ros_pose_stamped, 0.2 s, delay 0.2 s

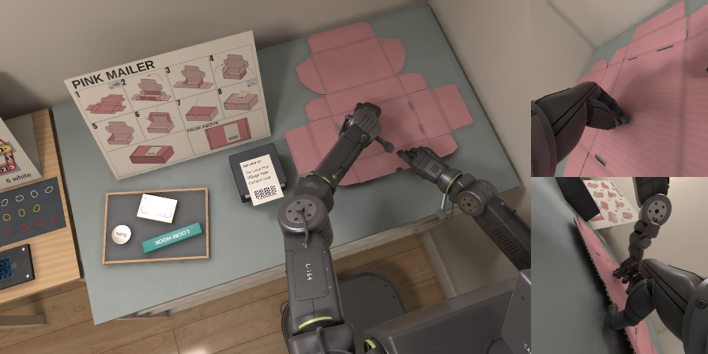R 441 -199 824, 56 7 -83, 67 55 50, 26, tips 14 13 90, 13 67 92, 5 36 62, -8 33 55, -18 32 50. L 569 -144 810, 1 0 -100, -71 71 -1, 0, tips 10 -53 94, 16 -31 100, 3 -37 100, -10 -39 101, -23 -44 92. Base. Camera 202 270 1888, 28 -10 -95, -32 -95 0
right_pose: {position: {x: 0.4414, y: -0.1991, z: 0.8238}, orientation: {x: 0.446, y: 0.846, z: 0.166, w: 0.241}}
right_gripper: {position: 0.0262}
right_thumb: {thumb_x: 0.0144, thumb_y: 0.0129, thumb_z: 0.0904}
right_index: {index_x: 0.0130, index_y: 0.0670, index_z: 0.0916}
right_middle: {middle_x: 0.0049, middle_y: 0.0365, middle_z: 0.0623}
right_ring: {ring_x: -0.0083, ring_y: 0.0335, ring_z: 0.0553}
right_little: {little_x: -0.0183, little_y: 0.0325, little_z: 0.0497}
left_pose: {position: {x: 0.5693, y: -0.1441, z: 0.8098}, orientation: {x: -0.383, y: 0.924, z: -0.004, w: 0.006}}
left_gripper: {position: 0.0000}
left_thumb: {thumb_x: 0.0103, thumb_y: -0.0535, thumb_z: 0.0944}
left_index: {index_x: 0.0164, index_y: -0.0311, index_z: 0.0999}
left_middle: {middle_x: 0.0031, middle_y: -0.0371, middle_z: 0.1004}
left_ring: {ring_x: -0.0098, ring_y: -0.0389, ring_z: 0.1005}
left_little: {little_x: -0.0226, little_y: -0.0437, little_z: 0.0916}
base: {forward: 0.0000, left: 0.0000, turn_left: 0.000}

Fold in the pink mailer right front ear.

right_pose: {position: {x: 0.4442, y: -0.1996, z: 0.8216}, orientation: {x: 0.446, y: 0.846, z: 0.166, w: 0.241}}
right_gripper: {position: 0.0232}
right_thumb: {thumb_x: 0.0082, thumb_y: 0.0160, thumb_z: 0.0895}
right_index: {index_x: 0.0129, index_y: 0.0671, index_z: 0.0916}
right_middle: {middle_x: 0.0053, middle_y: 0.0367, middle_z: 0.0627}
right_ring: {ring_x: -0.0083, ring_y: 0.0339, ring_z: 0.0557}
right_little: {little_x: -0.0180, little_y: 0.0325, little_z: 0.0500}
left_pose: {position: {x: 0.5721, y: -0.1445, z: 0.8074}, orientation: {x: -0.383, y: 0.924, z: -0.003, w: 0.006}}
left_thumb: {thumb_x: 0.0098, thumb_y: -0.0384, thumb_z: 0.1042}
left_index: {index_x: 0.0202, index_y: -0.0391, index_z: 0.1018}
left_middle: {middle_x: 0.0020, middle_y: -0.0414, middle_z: 0.1037}
left_ring: {ring_x: -0.0103, ring_y: -0.0423, ring_z: 0.1023}
left_little: {little_x: -0.0231, little_y: -0.0444, little_z: 0.0917}
base: {forward: -0.0001, left: 0.0000, turn_left: 0.000}
